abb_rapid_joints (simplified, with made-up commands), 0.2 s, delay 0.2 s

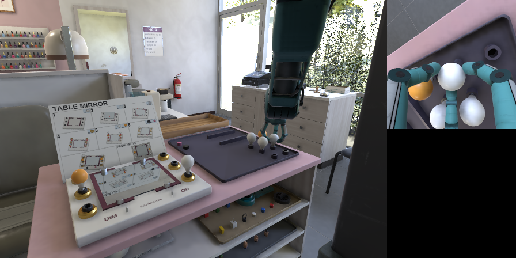R joints 48 35 55 -12 -36 -162, 482 -461 63, 17 -20 -97, -50 83 -26, 40, tips 0 -29 152, 24 14 153, -24 14 153. Torso joints 790. Base. Camera -177 359 427, 82 -48 -30, -51 -86 -2
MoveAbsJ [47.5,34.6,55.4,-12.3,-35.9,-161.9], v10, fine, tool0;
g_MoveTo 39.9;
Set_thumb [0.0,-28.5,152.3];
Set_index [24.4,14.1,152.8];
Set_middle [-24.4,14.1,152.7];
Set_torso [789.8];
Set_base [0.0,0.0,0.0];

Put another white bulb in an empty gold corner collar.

MoveAbsJ [47.5,34.4,56.2,-12.1,-36.6,-162.2], v20, fine, tool0;
g_MoveTo 22.1;
Set_thumb [0.0,-15.9,147.0];
Set_index [8.0,4.9,144.6];
Set_middle [-8.0,4.9,144.5];
